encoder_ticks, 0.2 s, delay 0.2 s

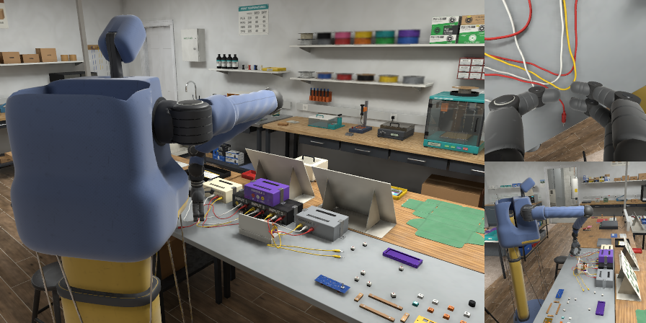R joints 92 22 -126 114 -56 -12 -22, 595 -67 48, 1 1 -100, -94 -33 -1, 15, tips 0 -19 159, 15 17 160, -15 18 160. Torso joints 905. Base. Camera -1071 -642 890, 93 19 -30, 20 -98 -1
3095,2302,609,3342,1413,1907,1794,15,0,-19,159,15,17,160,-15,18,160,905,0,0,2048

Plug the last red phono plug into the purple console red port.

3080,2276,617,3334,1408,1900,1816,14,0,-19,158,15,17,161,-15,18,161,905,0,0,2048
